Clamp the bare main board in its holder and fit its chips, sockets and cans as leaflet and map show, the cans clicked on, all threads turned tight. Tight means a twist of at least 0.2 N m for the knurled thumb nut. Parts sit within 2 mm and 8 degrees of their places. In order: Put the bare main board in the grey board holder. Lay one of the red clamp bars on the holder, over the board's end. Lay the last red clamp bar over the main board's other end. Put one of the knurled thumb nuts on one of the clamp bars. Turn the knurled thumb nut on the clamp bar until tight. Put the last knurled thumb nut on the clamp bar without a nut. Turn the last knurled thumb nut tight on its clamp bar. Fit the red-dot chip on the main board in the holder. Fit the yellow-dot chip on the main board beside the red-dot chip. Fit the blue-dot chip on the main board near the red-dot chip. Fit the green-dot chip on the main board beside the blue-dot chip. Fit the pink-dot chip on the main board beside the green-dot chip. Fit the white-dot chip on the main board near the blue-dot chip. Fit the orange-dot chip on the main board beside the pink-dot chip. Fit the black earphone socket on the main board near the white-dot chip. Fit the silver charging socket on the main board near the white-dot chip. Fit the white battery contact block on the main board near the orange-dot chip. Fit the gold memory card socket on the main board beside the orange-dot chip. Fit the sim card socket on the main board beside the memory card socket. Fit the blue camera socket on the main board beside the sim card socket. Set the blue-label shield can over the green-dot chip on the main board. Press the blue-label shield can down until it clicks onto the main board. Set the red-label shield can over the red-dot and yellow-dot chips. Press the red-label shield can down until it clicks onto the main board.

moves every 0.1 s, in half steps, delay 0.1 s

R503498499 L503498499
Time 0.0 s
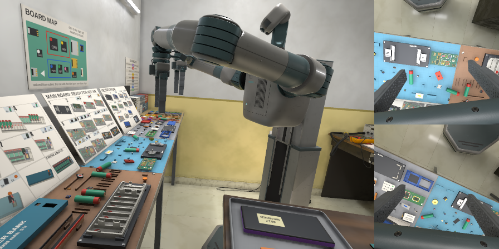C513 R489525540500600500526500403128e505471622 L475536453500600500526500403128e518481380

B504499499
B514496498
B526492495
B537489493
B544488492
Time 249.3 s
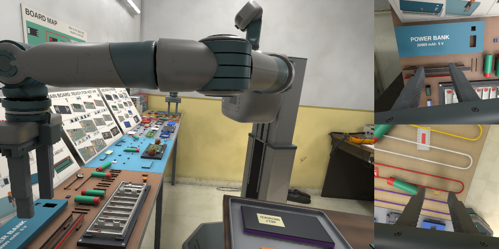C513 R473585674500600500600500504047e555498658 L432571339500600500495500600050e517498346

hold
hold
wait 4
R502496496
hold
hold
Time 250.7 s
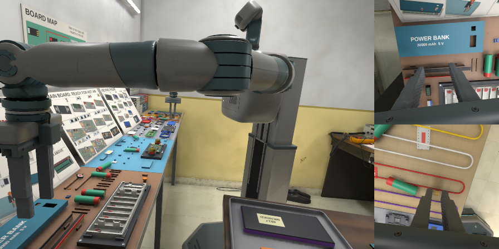C513 R473587673500600500600500504019e554498658 L432571339500600500495500600050e517498346

R503512495
R504514497499502502500
R504514497
R504514497
R504512497
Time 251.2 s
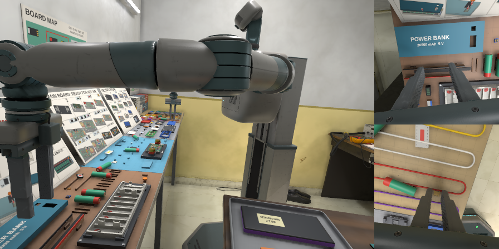C513 R473590673500600500600500503019e554498658 L432571339500600500495500600050e517498346

R502512496
R502510496
R501508498
hold
R503502499
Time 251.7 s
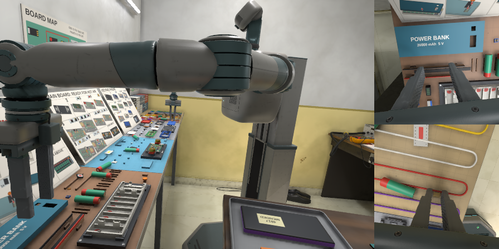C513 R473592672499600500600501503019e554498658 L432571339500600500495500600050e517498346

hold
hold
R503500499500500500481
hold
hold
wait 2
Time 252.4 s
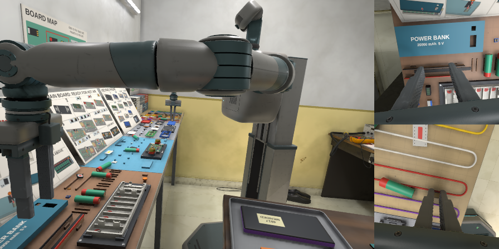C513 R474592672500600500600500503012e553498658 L432571339500600500495500600050e517498346

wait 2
R501494498
R501486498
R503472499e504502500
R503458499e504504500
R503450499e509504500
R503446499
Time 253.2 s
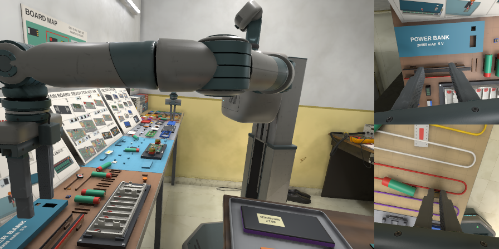C513 R473590672500600500600500503012e555498658 L432571339500600500495500600050e517498346

R503458499
R503472499
hold
hold
hold
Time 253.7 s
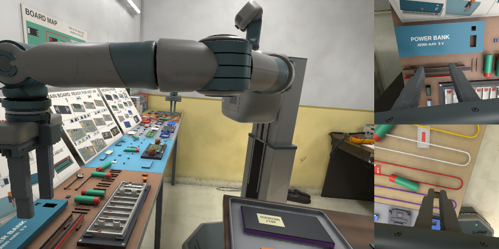C513 R473582672499600500600501503012e556498658 L432571339500600500495500600050e517498346

R500482491501488498500
R498468477501474498500
R493462447501454498500
R491468415500442500500e496498500
R486478381500434500500e487502500
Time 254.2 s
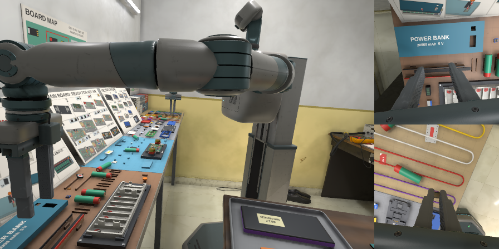C513 R473579668500600500598500518012e556498658 L432571339500600500495500600050e517498346

R483488357500430500500e479504501
R481492343500430500500
R481496338498430499500
R480496335498430499500
R479498333498428499500
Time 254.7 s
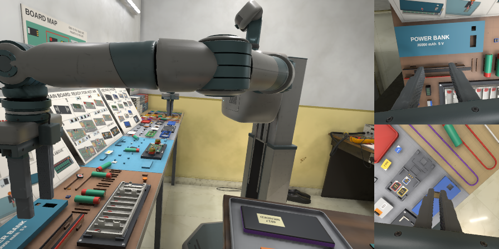C513 R469577641500600501580499560012e553497658 L432571339500600500495500600050e517498346

R479498333498428499500
R479498333498428499500
R479498333498430499500
R481500334498430499500
R481500334498430499500
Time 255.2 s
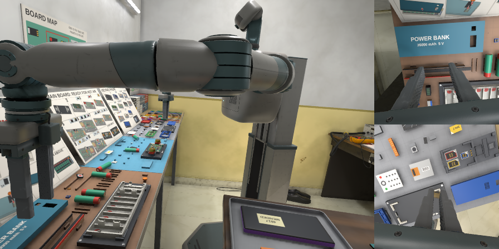C513 R465577612500600501548499588012e536496657 L432571339500600500495500600050e517498346

R480498335497428501500
R480498335497428501500e349502448
R481498334497428501500e342498436
R481498334498430499500
R484498333498430499500
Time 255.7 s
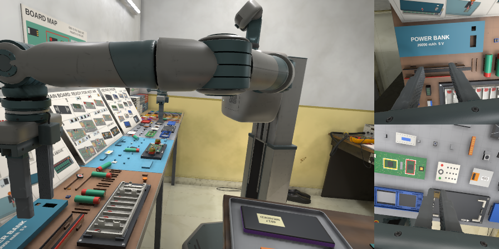C513 R461577577500600501498499600012e509497649 L432571339500600500495500600050e517497346

R492496334500430500500
R499496334497430501500e351498387
R510498335497430501500e358496377
R517498334497428501500
R525498336498428499500
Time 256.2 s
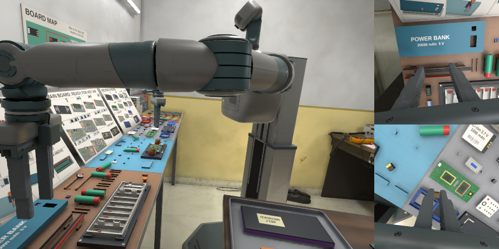C513 R459577548500600501457499590012e480497630 L432571339500600500495500600050e518498346

R529498336500428500500
R531498336500430500500
R534500336498430499500e405506329
R534502336498430499500e418504326
R533506342498430499500e433506327
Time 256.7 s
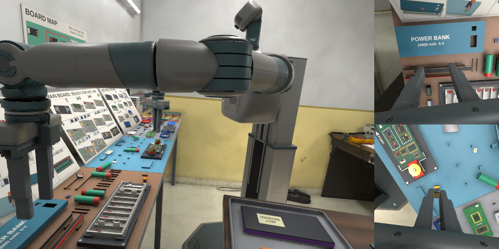C513 R465577514500600501417499556012e457497600 L432571338500600500495500600050e518498346

R528518364497428501500e451514348
R523526393497430501500e467516383
R515534429497438501500
R510534458497448501500
R505532480498466499500
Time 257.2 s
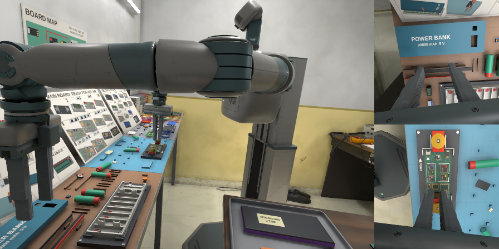C513 R469581491500600501401500514012e447499572 L432571338500600500495500600050e518498346

R504526493
R503518499
R502510501
hold
R501502503
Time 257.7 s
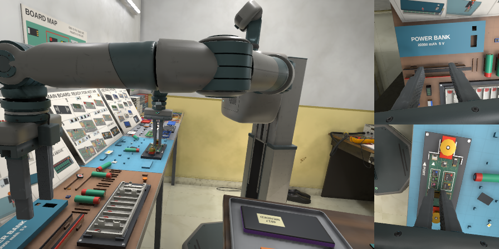C513 R470585489500600500400500503012e447502569 L432571338500600500495500600050e518498346

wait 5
R503498504
R502500505
hold
hold
hold
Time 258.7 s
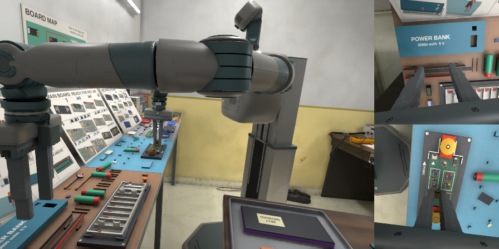C513 R469586489500600500400500503012e447503569 L432571338500600500495500600050e518498346

R501498503
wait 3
R502500501
R502502501
hold
R504502502
hold
hold
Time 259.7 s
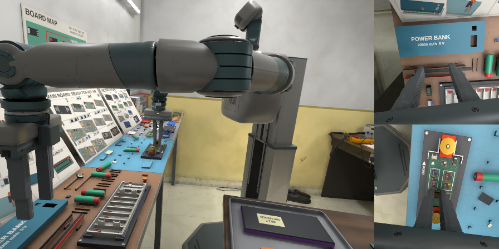C513 R469586489500600500400500503012e447503569 L432571338500600500495500600050e518498346

hold
R501500503499500502510
R501500503499500502504
hold
hold
hold
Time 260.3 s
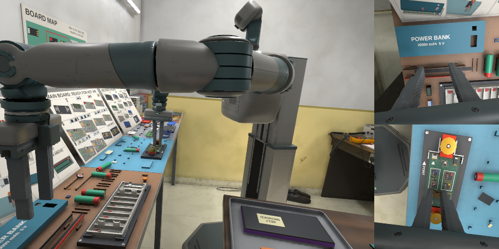C513 R470587489500600500400500503016e447503569 L432571338500600500495500600050e518498346

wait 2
R502488501
R500476500501500498500
R495460493
R485450481
R465452458
R447460435500502500537
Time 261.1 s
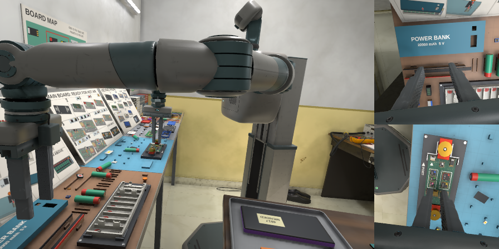C513 R469582488500600500400500503016e447500569 L432571338500600500495500600050e518498346

R426472411500506500500
R411482392500508500500
R399490380500508500500e494498392
R397496376499508502500e499502383
R395502375499508502500e504508377
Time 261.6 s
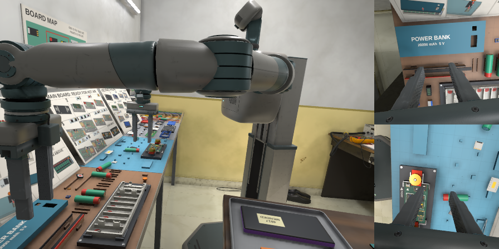C513 R453577469501600501400501507053e445497554 L432571338500600500495500600050e518498346

R399508377498508504500e509512375
R412518395496508503500
R431528416496508503500
R453536447
R474538471
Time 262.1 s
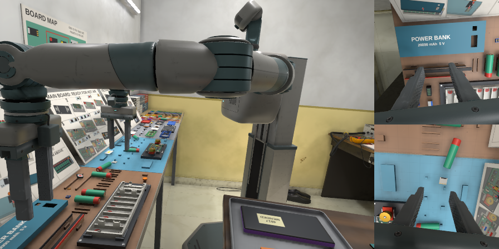C513 R436580447501600501401501512053e447499532 L432571338500600500495500600050e518498346

R488536489
R496526496
R498518499
R502512501
hold
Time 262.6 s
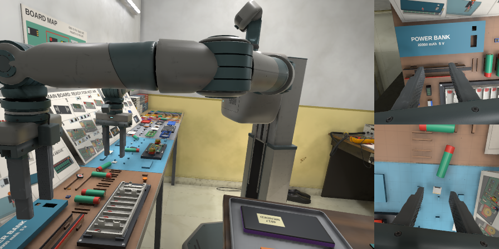C513 R433586444501600500401501513053e448503528 L432571338500600500495500600050e518498346

hold
hold
hold
R501500503500500500472
R501504503
R501510503
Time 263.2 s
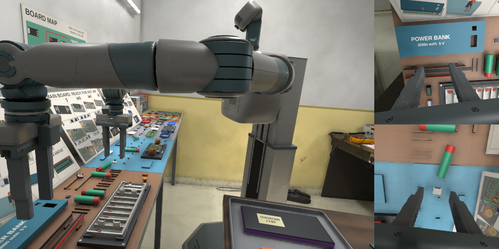C513 R433586445500600500401500513048e448504528 L432571338500600500495500600050e518498346

R501512503
R501514503
R501514503
R501514503
R501514503
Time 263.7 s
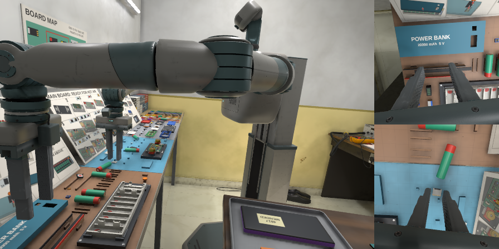C513 R433589445500600500401500513025e448506527 L432571338500600500495500600050e518498346

R501512503
R501510503
R501508503
hold
R501502503
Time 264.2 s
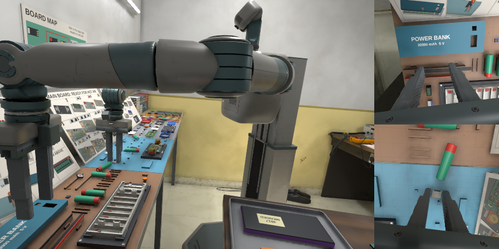C513 R433592445500600500401500513025e448507527 L432571338500600500495500600050e518498346

hold
hold
R502498501502500501475
hold
hold
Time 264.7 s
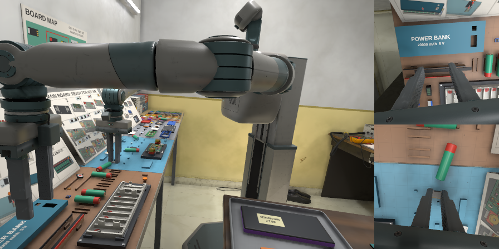C513 R433592445500600500401500513018e448507527 L432571338500600500495500600050e518498346

hold
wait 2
R503496504
R503490504
R503478504
R503462504
